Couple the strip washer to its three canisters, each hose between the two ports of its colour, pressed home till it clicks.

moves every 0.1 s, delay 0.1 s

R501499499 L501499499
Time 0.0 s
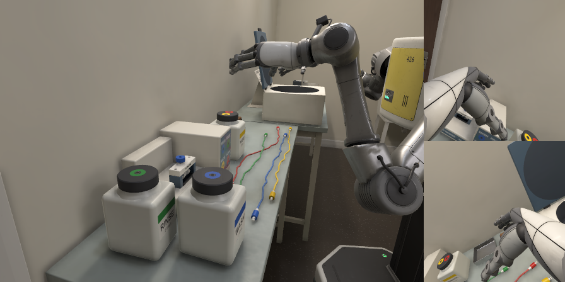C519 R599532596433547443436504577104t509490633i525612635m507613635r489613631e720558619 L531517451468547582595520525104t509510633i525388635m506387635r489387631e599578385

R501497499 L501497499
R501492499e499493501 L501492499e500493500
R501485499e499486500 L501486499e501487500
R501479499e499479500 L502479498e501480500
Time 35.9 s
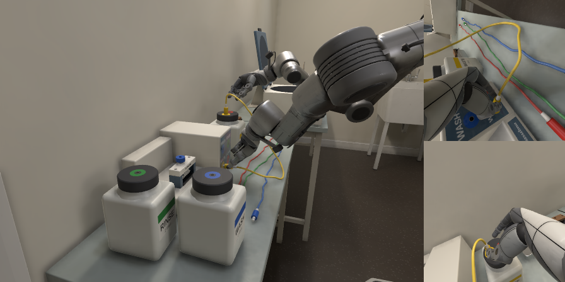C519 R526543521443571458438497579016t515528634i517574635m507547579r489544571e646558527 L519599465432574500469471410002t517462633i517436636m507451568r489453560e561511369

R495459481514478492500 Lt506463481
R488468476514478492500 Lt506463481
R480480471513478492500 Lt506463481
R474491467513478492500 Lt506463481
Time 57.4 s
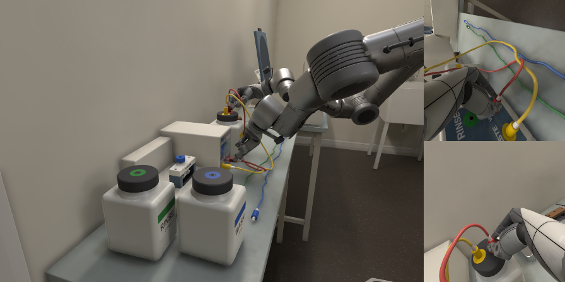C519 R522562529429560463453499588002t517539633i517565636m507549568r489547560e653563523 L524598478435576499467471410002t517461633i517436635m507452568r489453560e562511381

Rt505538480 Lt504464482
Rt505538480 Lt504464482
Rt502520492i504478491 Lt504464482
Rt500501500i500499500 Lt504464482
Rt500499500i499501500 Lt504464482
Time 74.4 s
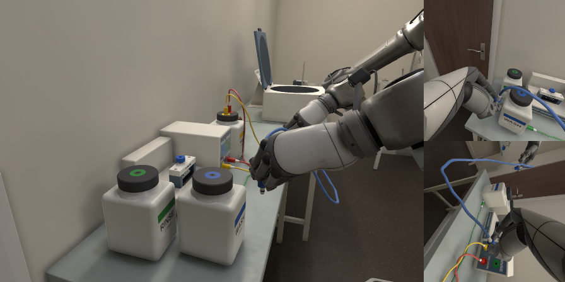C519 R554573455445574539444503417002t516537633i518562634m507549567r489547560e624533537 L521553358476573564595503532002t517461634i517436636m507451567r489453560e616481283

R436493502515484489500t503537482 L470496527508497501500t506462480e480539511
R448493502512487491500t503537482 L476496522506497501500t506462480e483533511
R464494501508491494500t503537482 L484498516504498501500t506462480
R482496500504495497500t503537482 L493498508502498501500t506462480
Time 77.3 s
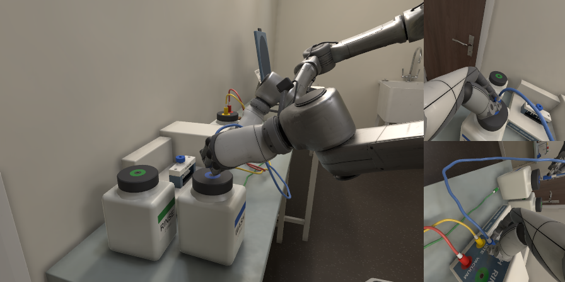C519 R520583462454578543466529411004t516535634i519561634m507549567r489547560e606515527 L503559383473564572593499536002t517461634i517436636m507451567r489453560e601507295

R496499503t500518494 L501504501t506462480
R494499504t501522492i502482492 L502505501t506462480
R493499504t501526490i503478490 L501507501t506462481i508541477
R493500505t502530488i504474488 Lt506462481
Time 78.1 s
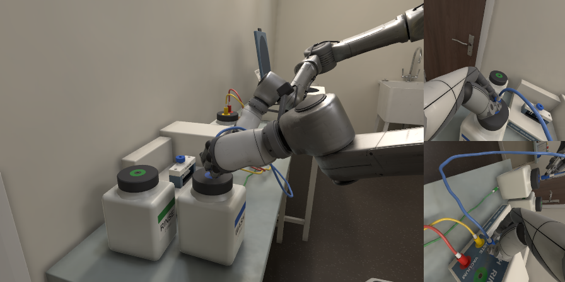C519 R519583462454578543466529411003t516536634i518561633m507549567r489547560e606515526 L503560383472564572593499536002t517461634i517436636m507451567r489453560e601509295

Rt505539480 Lt506462481
Rt505539480 Lt506462481
Rt505539481 Lt506462481
Rt505539481 Lt506462481
R497499504t505539481 Lt507462481
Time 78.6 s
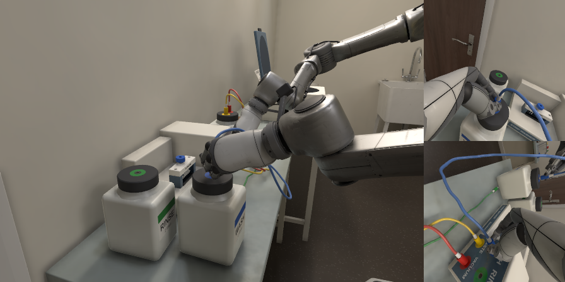C519 R519583462454578543466529411003t516536634i518561633m507549567r489547560e606515526 L503560383472564572593499536002t517461634i517436636m507451567r489453560e601509296

R505498501t505539481 Lt507462481
R513493496501499502500t505539481 Lt507462481
R519479488501498504500t504537482i506469483 L502503500t507462481
R519469486502498505500t503530487i504475488r500500499 Lt507462481
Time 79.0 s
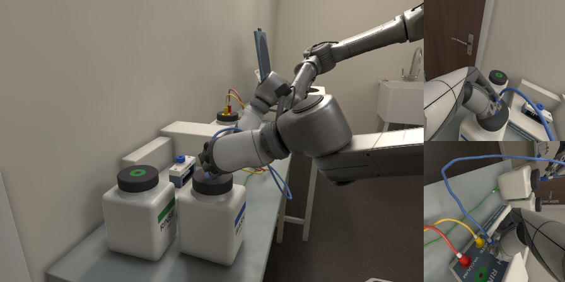C519 R522581461453577543466529411003t516536634i518561634m507549567r489547560e607515529 L503560383473564572593499536002t517461634i517436636m507451567r489453560e601508295

R514471488502498504500t504533485i506472486 Lt507462481
R509481492t505537482i506469482 Lt507462481
R505490496500499501500t505537482i506468482 Lt507462481
R502496499t503530488i505475488 Lt507462481
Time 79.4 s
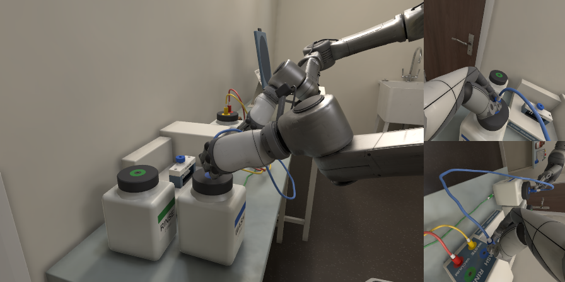C519 R527571456448574543467529410003t516536634i517561634m507549567r489547559e607512530 L503560383473564572593499536002t517461634i517436636m507451567r489453560e601509295

R501498501t502522492i503482492m500501499 Lt507462481
Rt501518495i502486495 Lt507462481
Rt501518494 Lt507462481
Rt501518494m500500501
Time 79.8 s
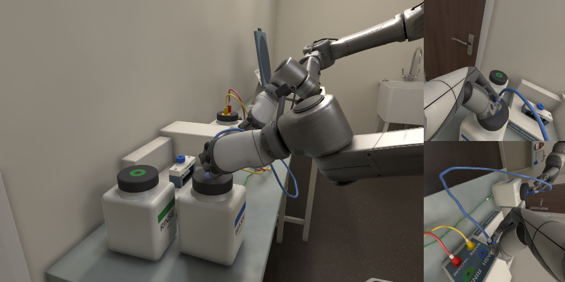C519 R527570456447573543467529410004t516535634i517562634m507549566r489547559e607512530 L503560383473564572593499536002t517461634i517436636m507451567r489453560e601509295

Rt501518494i503485494
Rt501517494r500500501
Rt501517494
R500500501t501517494
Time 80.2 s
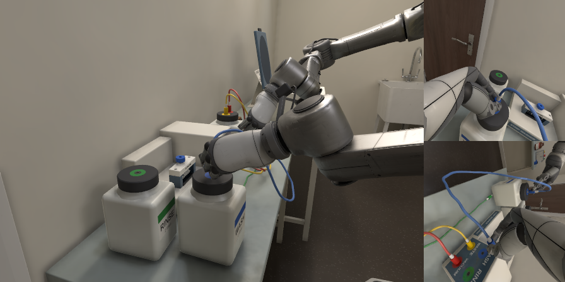C519 R527570456447573543467529410004t516536634i518563635m507549567r489547560e607512530 L503560383473564572593499536002t517461634i517436636m507451567r489453560e601509295

Rt501517494
Rt501517494
Rt501516494i502484493
Rt501516494
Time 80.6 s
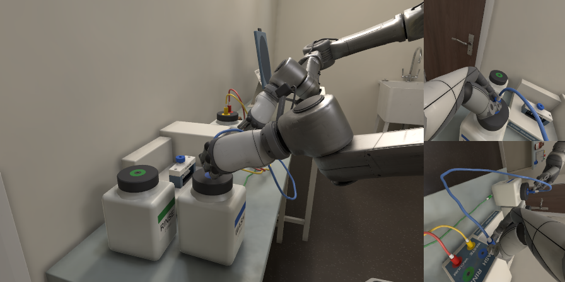C519 R527570456447573543467529410004t516536634i518563634m507549567r489547560e607512530 L503560383473564572593499536002t517461634i517436636m507451567r489453560e601509295

Rt501517495
R501500501t501517494i503485494
R498509505500501498500t501517494
R494521510499501496500t501518494e500503497
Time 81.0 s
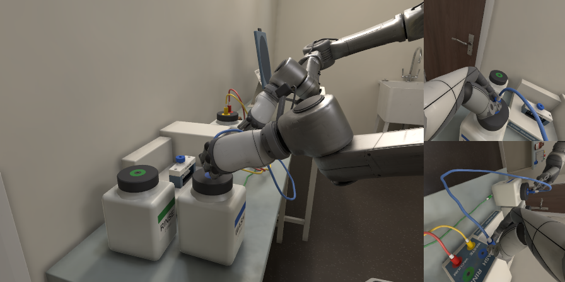C519 R527571456448574543467529410004t516535634i518562634m507549567r489547560e607512530 L503560383473564572593499536002t517461634i517436636m507451567r489453560e601509295

R491525512498501496500t501517494
R491521511499500497500t501519494i502483493
R493514508499500497500t502523492i503479491
R494508506t502527489i503475488
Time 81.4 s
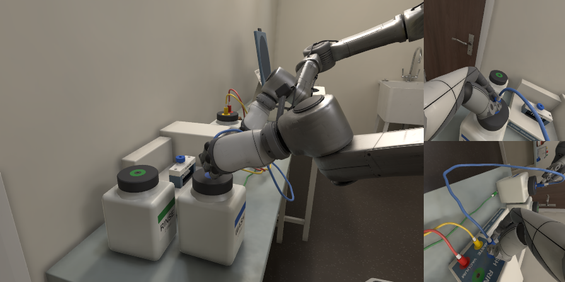C519 R523581461452577542468530410004t516536634i519562634m507549567r489547560e607514528 L503560383473564572593499536002t517461634i517436636m507451567r489453560e601509295

R496503504t501521492i500480491
Rt501516495i496485494
Rt502516495
Rt502517494
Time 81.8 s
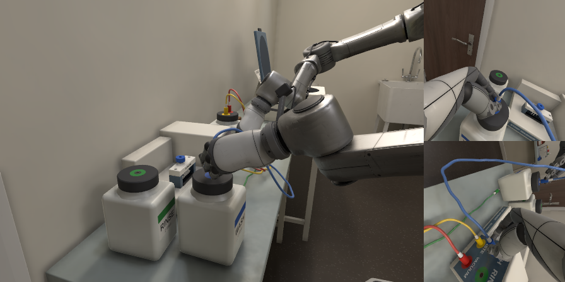C519 R521582462453578542468529410004t516536634i518562634m507549567r489547560e607514528 L503560383473564572593499536002t517461634i517436636m507451567r489453560e601509295

Rt502517495
Rt502517495
Rt501517495
Rt502517494
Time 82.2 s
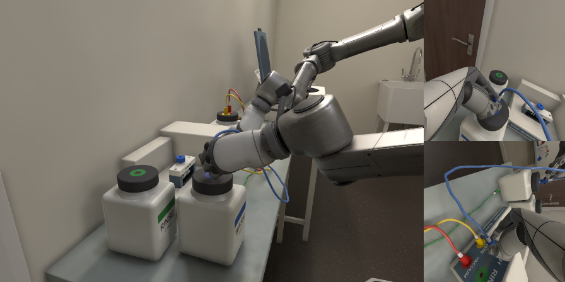C519 R521582462453578542468529410004t516536634i519563635m507549567r489547560e607514528 L503560383473564572593499536002t517461634i517436636m507451567r489453560e601509295

Rt502517494
Rt502517494
Rt502516494
Rt502516494
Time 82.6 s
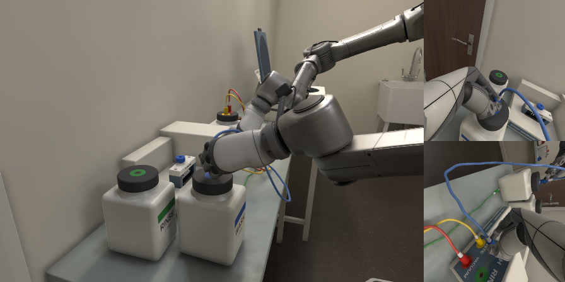C519 R521582462453578542468529410004t516536634i519563635m507549567r489547560e607514528 L503560383473564572593499536002t517461634i517436636m507451567r489453560e601509295

Rt502516494
Rt502516495
hold
R501499500500502500500
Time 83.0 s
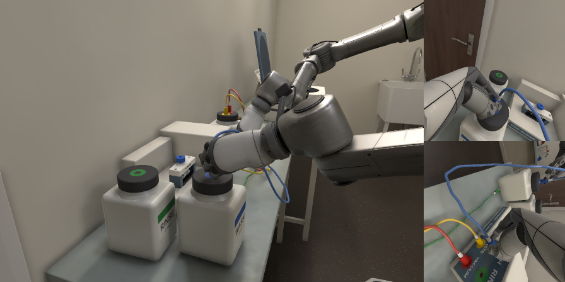C519 R521582462453578542468529410004t516536634i519563635m507549567r489547560e607514528 L503560383473564572593499536002t517461634i517436636m507451567r489453560e601509295

R501499500500504501500
R500500500501504501500
R498501501
R496501502
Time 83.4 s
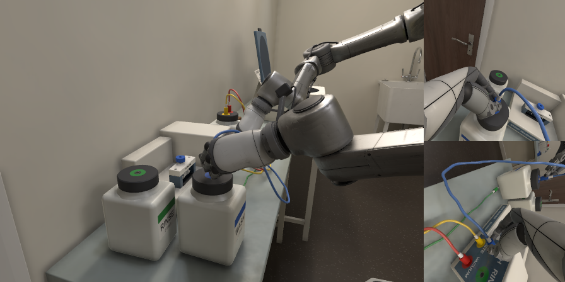C519 R521582462455577545464530412004t516536634i519562634m507549567r489547560e607515527 L503560383473564572593499536002t517461634i517436636m507451567r489453560e601509295

R495501502
R495501502
R496500502
R495499503t503521493i502480491
